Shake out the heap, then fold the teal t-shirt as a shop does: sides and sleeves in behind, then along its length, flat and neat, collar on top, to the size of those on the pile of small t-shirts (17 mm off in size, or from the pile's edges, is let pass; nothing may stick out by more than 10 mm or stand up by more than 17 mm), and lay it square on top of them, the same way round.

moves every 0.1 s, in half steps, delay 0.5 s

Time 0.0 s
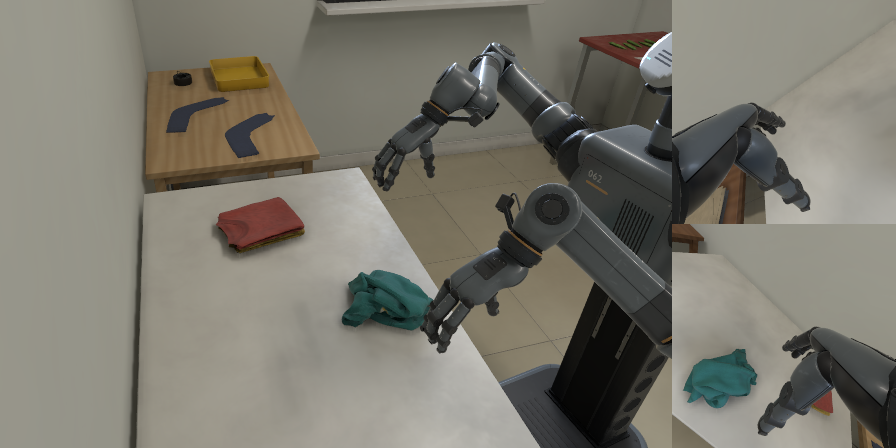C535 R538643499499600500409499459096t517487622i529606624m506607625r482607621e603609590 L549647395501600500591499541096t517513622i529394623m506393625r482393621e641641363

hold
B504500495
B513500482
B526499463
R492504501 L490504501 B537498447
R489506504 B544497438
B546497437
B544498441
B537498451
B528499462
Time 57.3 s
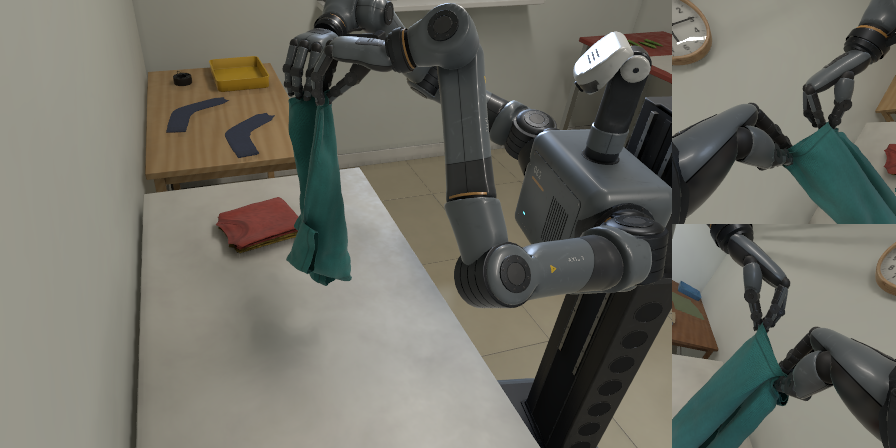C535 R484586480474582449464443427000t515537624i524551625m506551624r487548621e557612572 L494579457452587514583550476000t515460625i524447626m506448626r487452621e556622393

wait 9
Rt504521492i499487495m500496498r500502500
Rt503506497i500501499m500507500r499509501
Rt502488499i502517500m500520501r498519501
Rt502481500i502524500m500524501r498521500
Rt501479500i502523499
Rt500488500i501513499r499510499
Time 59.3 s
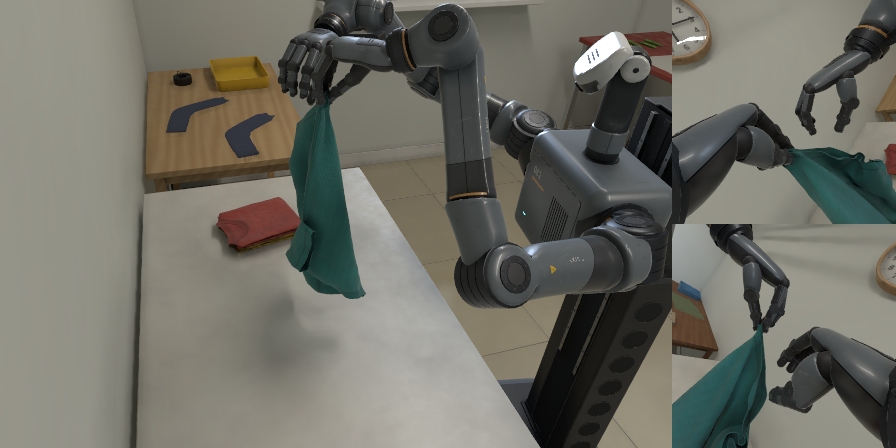C535 R484586480474582449463443427039t517519624i526574625m506574625r485570621e557612572 L494579457452587514583550476000t515460625i524447626m506448626r487452621e556622393

hold
hold
hold
hold
hold
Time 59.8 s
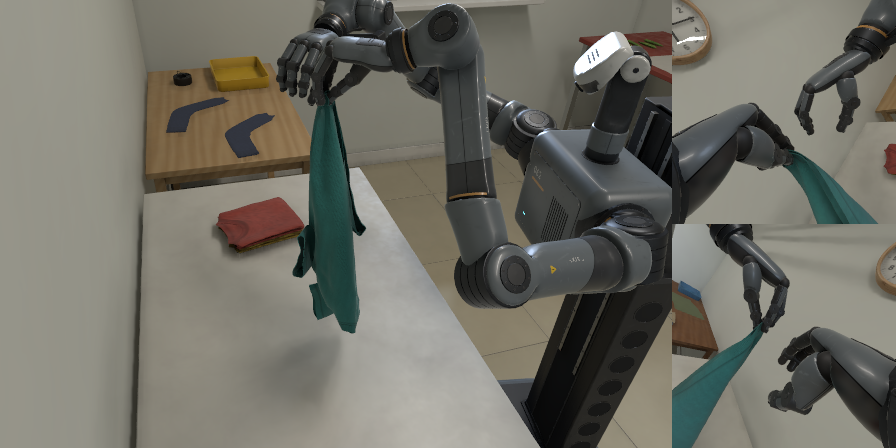C535 R484586480474582449464443427042t517518624i526576625m506576625r485576621e557612572 L494579457452587514583550476000t515460625i524447626m506448626r487452621e556622393

hold
hold
hold
R504500511502502499500
R506500523503504497500
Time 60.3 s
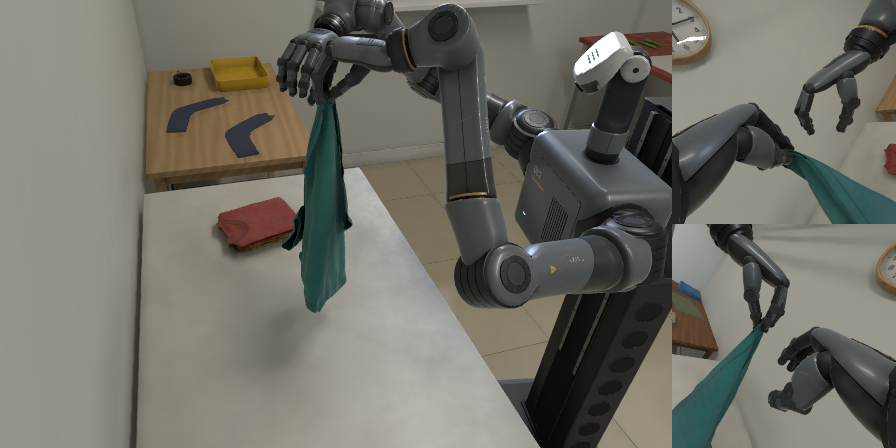C535 R484586480474582449464443427041t517518624i526575625m506576625r485576621e557612572 L494579457452587514583550476000t515460625i524447626m506448626r487452621e556622393

R506498538505506496500
R507500546507508496500
R506500542506510494500
R503502535505512490500
R502504525497512484500
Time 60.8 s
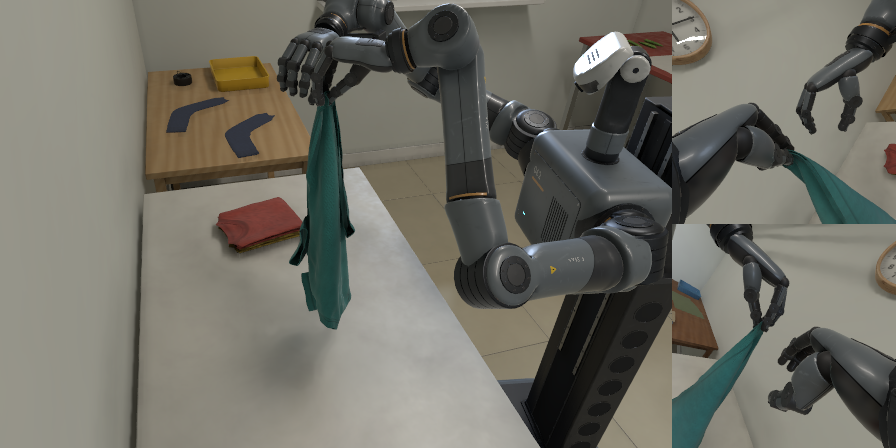C535 R484586481474582449463443427041t517518624i526575625m506576625r485576621e557612573 L494579457452587514583550476000t515460625i524447626m506448626r487452621e556622393

R499508517489512480500
R496510514487512479500
R496512514489512478500
R498514513489512478500
R497516511487512479500
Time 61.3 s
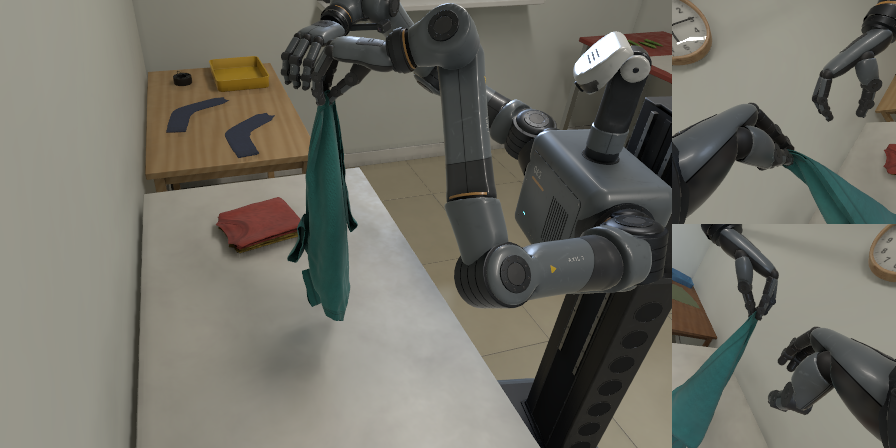C535 R486587493476586455452450428041t517518624i526575625m506576625r485576621e562611578 L494579457452587514583550476000t515460625i524447626m506448626r487452621e556622393

R497520511487512479500e518500515
R499522511487512481500e518500515
R499522511487512481500
R499526509487512479500
R498528507487512479500
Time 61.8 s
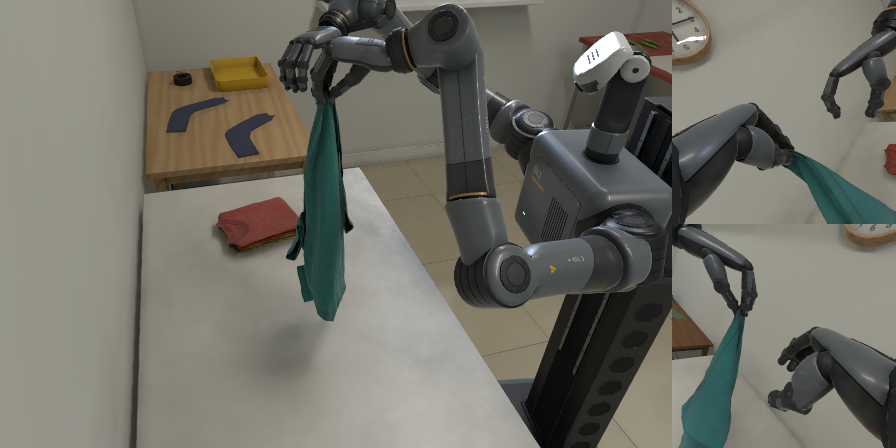C535 R485589496487584448436453439041t517518624i526575625m506576625r485576621e565612581 L494579457452587514583550476000t515460625i524447626m506448626r487452621e556622393

R498528507487512479500
R500530506489512478500
R499532504489512480500
R499536504487512481500
R499536504487512481500
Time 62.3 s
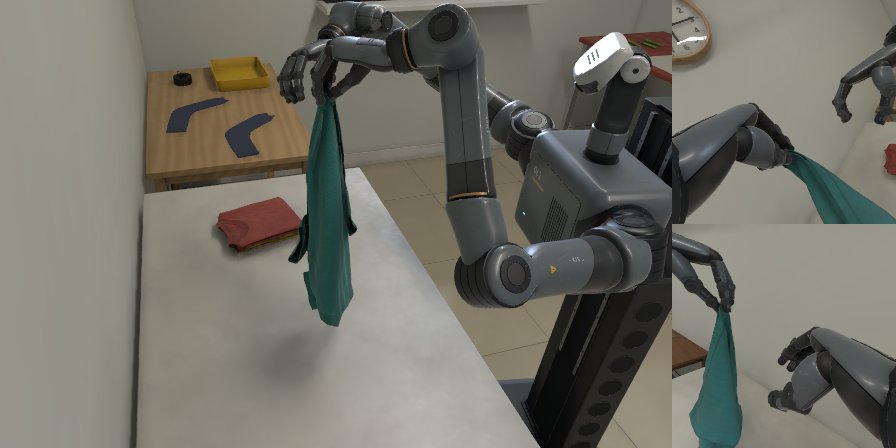C535 R485596499497578437420461455041t517518624i526575625m506576625r485576621e569613585 L494579457452587514583550476000t515460625i524447626m506448626r487452621e556622393

R499534503489510480500
R501530502491508484500
R500524500492508488500
R500516500495506491500
hold
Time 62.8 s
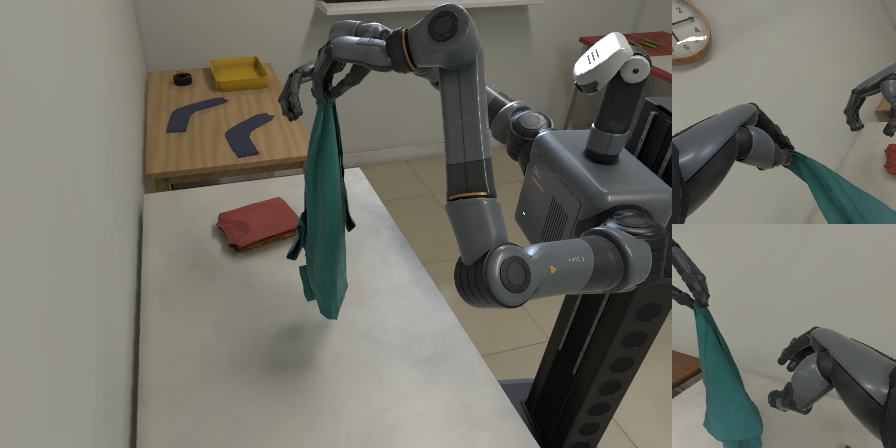C535 R485604500504571429410472467041t517518624i526575625m506576625r485576621e573615588 L494579457452587514583550476000t515460625i524447626m506448626r487452621e556622393

hold
hold
hold
hold
hold
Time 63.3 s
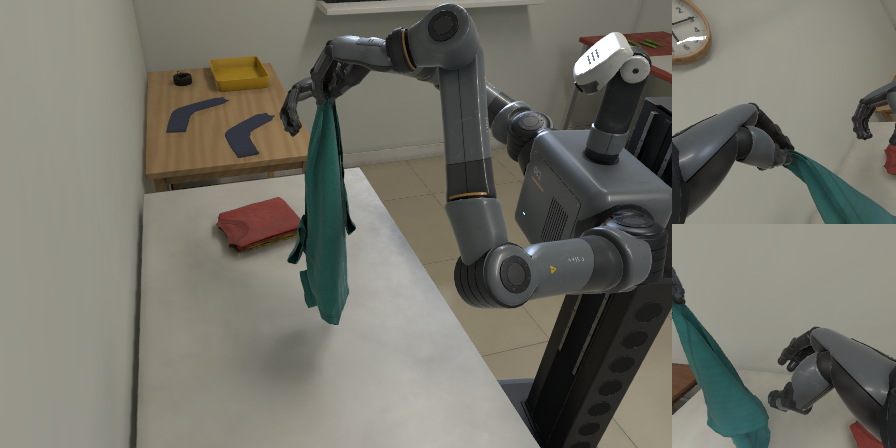C535 R485612500507563423404483477041t517518624i526575625m506576625r485576621e575616590 L494579457452587514583550476000t515460625i524447626m506448626r487452621e556622393

hold
hold
hold
hold
hold
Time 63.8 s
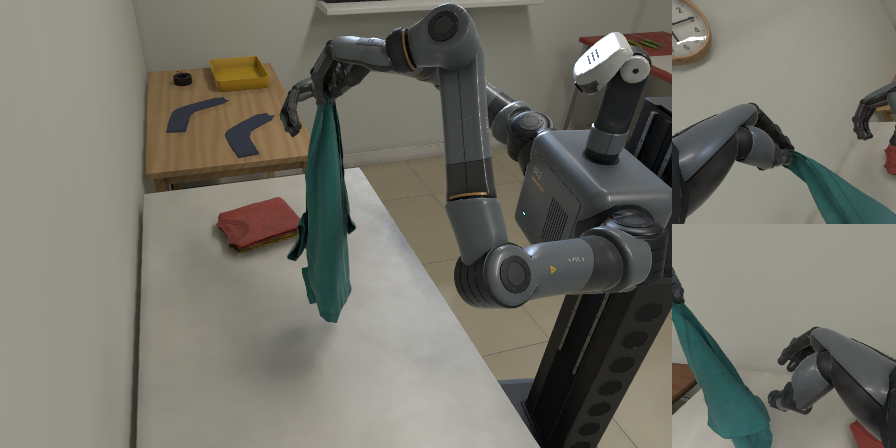C535 R485612500507563423404483477041t517518624i526575625m506576625r485576621e575617590 L494579457452587514583550476000t515460625i524447626m506448626r487452621e556622393

hold
hold
hold
hold
hold
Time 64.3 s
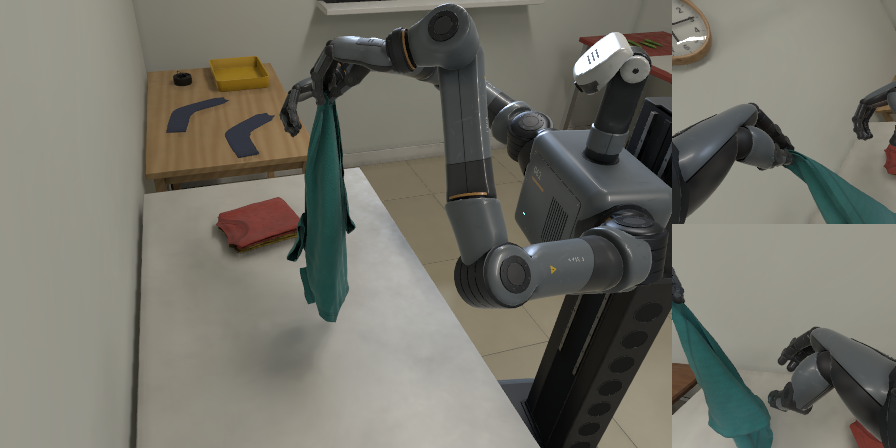C535 R485612500507563423404483477041t517518624i526575625m506576625r485576621e575617590 L494579457452587514583550476000t515460625i524447626m506448626r487452621e556622393

hold
hold
hold
hold
hold
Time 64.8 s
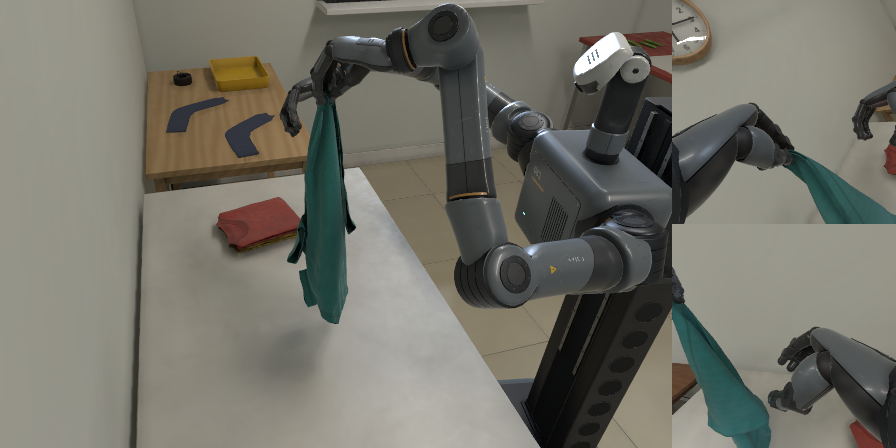C535 R485612500507563423404483477041t517518624i526575625m506576625r485576621e575617590 L494579457452587514583550476000t515460625i524447626m506448626r487452621e556622393

hold
hold
hold
hold
hold
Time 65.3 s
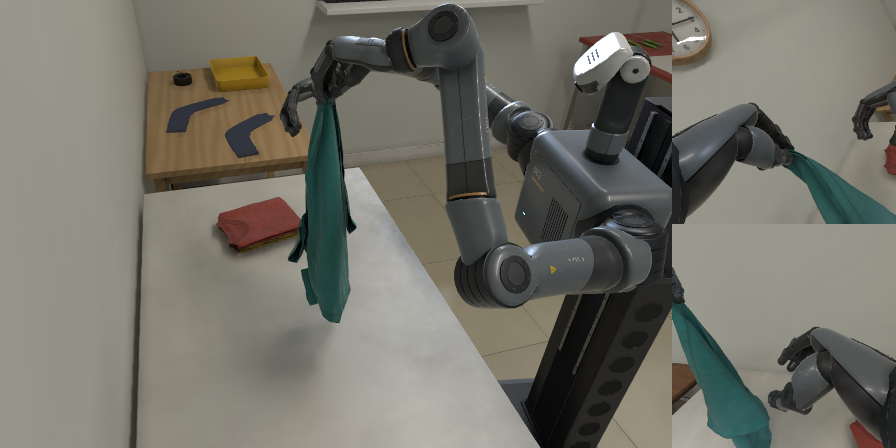C535 R485612500507563423404483477041t517518624i526575625m506576625r485576621e575617590 L494579457452587514583550476000t515460625i524447626m506448626r487452621e556622393

hold
hold
hold
hold
R502500499
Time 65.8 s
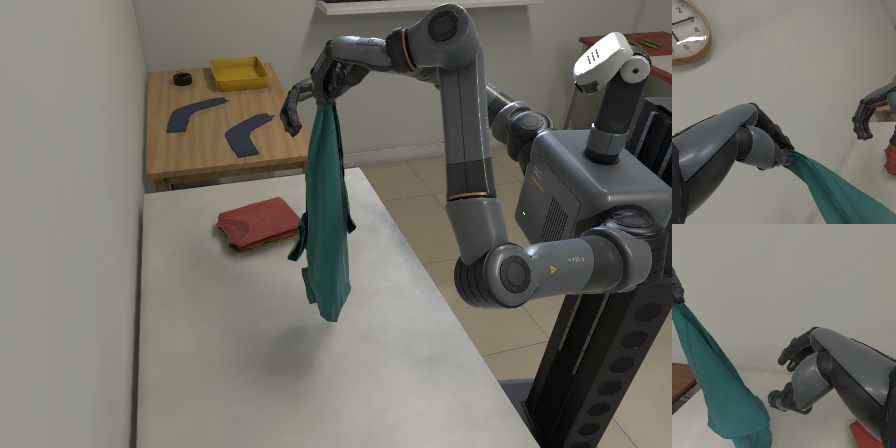C535 R485612500507563423404483477041t517518624i526575625m506576625r485576621e575617590 L494579457452587514583550476000t515460625i524447626m506448626r487452621e556622393

L500500500
Re504490501 Le503496495
R500500500e505486503 Le502496493
Re503486503 Le502496493
Re504484505 Le501496491
Re506480504 L500502500e501496491
Re506478504 Le503494491
R502502499e506476504 Le503494491
